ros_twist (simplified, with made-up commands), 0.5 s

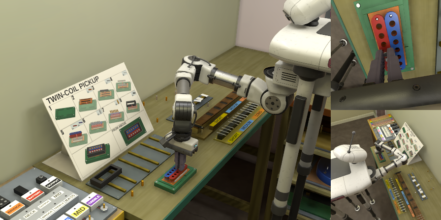R 439 374 58, 1 0 -100, 100 0 1, 7. Base. Camera -175 1440 910, 48 -75 -45, -83 -55 3

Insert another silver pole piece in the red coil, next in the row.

twist: {linear: {x: 0.000, y: -0.001, z: 0.002}, angular: {x: 0.00, y: 0.00, z: 0.00}}
gripper: {position: 0.006}
cmd_vel: {linear: {x: 0.000, y: 0.000}, angular: {z: 0.000}}
